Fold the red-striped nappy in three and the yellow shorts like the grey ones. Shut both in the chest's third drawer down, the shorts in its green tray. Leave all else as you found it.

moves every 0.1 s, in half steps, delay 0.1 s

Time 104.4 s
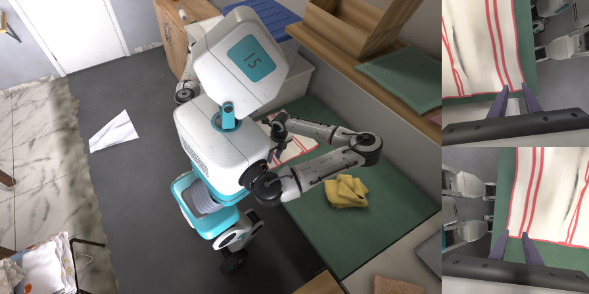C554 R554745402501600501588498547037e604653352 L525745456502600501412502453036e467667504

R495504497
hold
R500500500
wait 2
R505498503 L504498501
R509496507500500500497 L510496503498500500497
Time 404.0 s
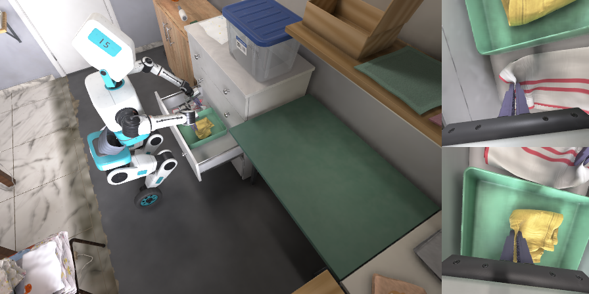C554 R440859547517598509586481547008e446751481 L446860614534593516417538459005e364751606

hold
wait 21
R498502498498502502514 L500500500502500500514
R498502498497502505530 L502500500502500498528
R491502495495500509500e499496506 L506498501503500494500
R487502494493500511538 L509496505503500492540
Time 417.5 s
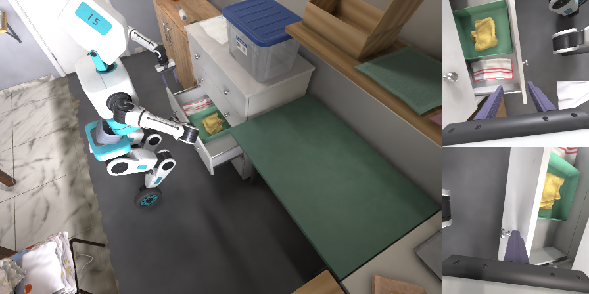C554 R445828498537591520580458543000e455727431 L403786597508600504412509453068e333694623

R552500527508500483500
R550500527508500485500e499506510
R550500525510500484500e500504512
R550500525510500484500
R550500525508500485500
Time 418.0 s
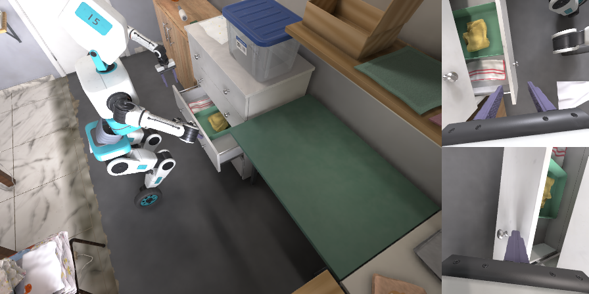C554 R458828505550582527573443539000e454729433 L403786597508600504412509453068e333694623

R550500525508500485500
R550500525508500487500
R550500525506500487500
R548500526506500487500
R548500526506500487500
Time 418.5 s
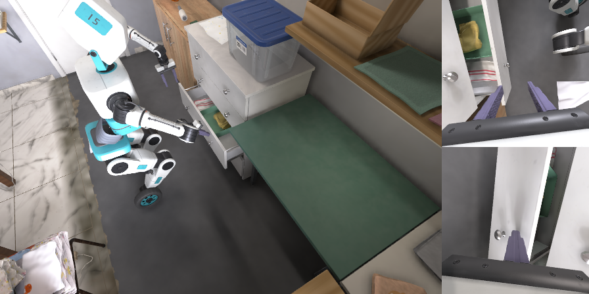C554 R470828511560574532565432535000e453732435 L403786597508600504412509453068e333694623

R548500526507500489500e499506520
R548500526507500489500e501504520
R546500524505500489500
R546500524505500489500
R546500524505500491500
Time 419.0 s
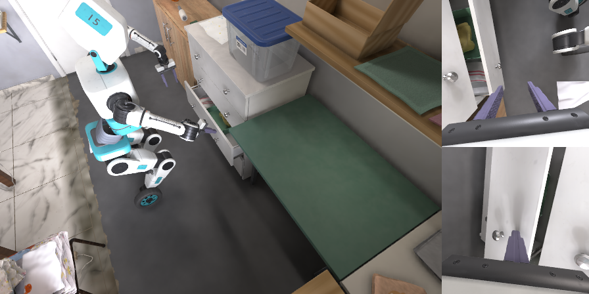C554 R482829517567566535558425531000e453734440 L403786597508600504412509453068e333694623

R546500524505500491500
R541500523505500491500
R537500521505500493500
R533500518503500495500e499502518
R530500516503500495500e499500518
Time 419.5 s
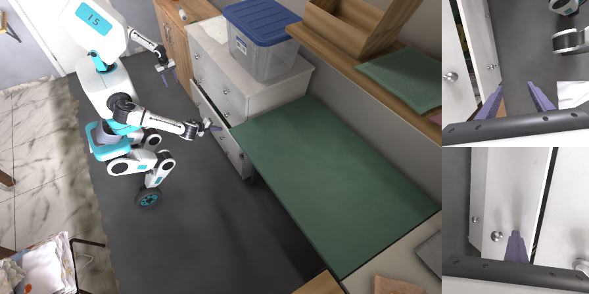C554 R492829523571559538552419528000e452736444 L403786597508600504412509453068e333694623

R528500514501500496500
R524500513501500496500
R520500511
R515500508502500498500
R511500507
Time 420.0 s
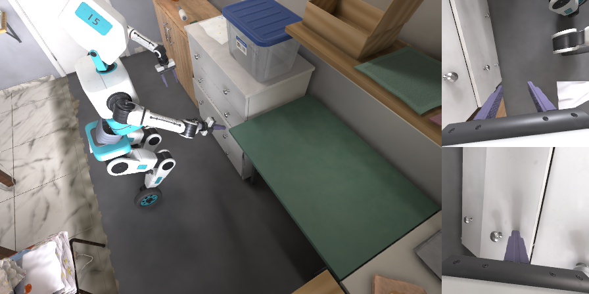C554 R497829526573557539550418527000e451737447 L403786597507600504412509453068e333694623

R507500505
hold
R500500500
hold
hold
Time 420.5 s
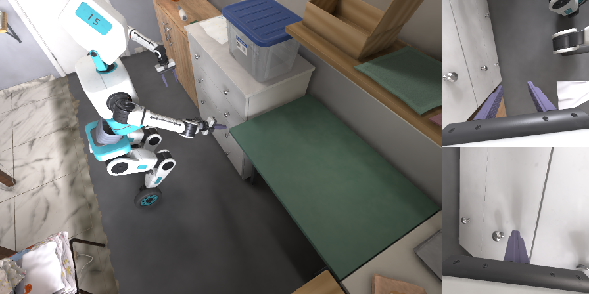C554 R499829526573556539549417526000e451737448 L403786597507600504412509453068e333694623

hold
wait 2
R495496497500500500512 L500498500500500500503
R489490493500500500530 L498496498500500500506
R480482487498500502500 L498494498
R471476480497500505540 L496492499500500500504
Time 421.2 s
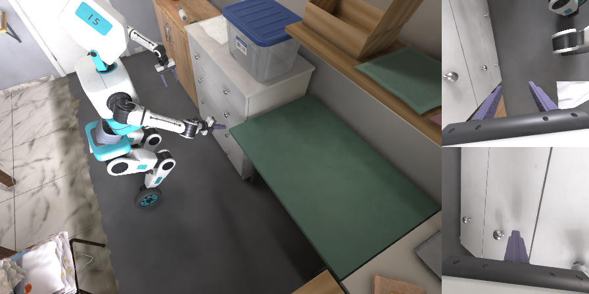C554 R497827525573556539550417526000e451737447 L402786597507600504412509453074e333693623

R462468473497500506540 L494490497
R455464470495500509536e515464466 L493488495500500500505
R453462468493500511500e516460468 L493488495
R453462466492500513511e513460464 L492488497500500500504
R453464464492500515500e511460464 L492486497
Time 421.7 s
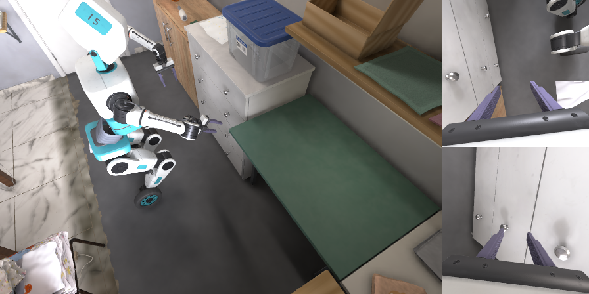C554 R486819518569563537555422530064e455728438 L401783596508600504412509453083e331692623

R453462464492500517510 L494486497500500500505
R453462464491500519500 L493488495
R453462464489500520508 L493488495500500500504
R453462464489500520500 L494486497
R455462464488500518506 L494486497500500500503
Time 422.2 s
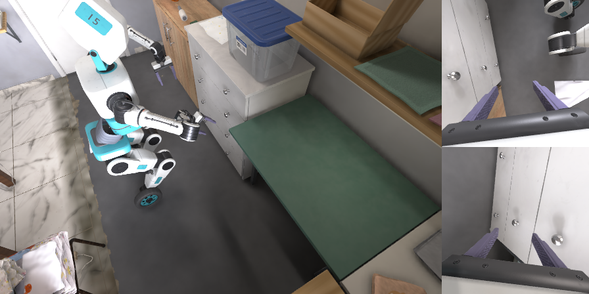C554 R471807507555578530569437537093e457717427 L399779595508600504412509453096e329691624

R461466469490500516500 L494490497
R466474474494502515500e500470484 L494492497
R477482483495502511500 L496494499
R488490489497500505500 L498496498
R495496495498500502500
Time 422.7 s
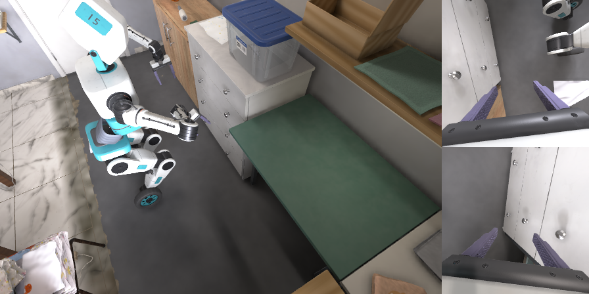C554 R462799500545586524576449540099e457709421 L397776594508600504412509453099e327690624

hold
hold
R500500502
hold
hold
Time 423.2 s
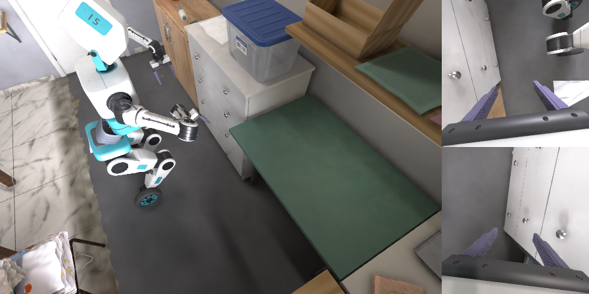C554 R462799500544586524576450540099e457708421 L397776594508600504412509453099e327690624

hold
hold
hold
hold
hold
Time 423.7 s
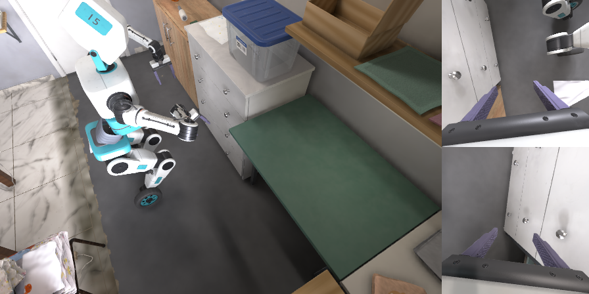C554 R462799500544586524576450540099e457708421 L397776594508600504412509453099e327690624

done
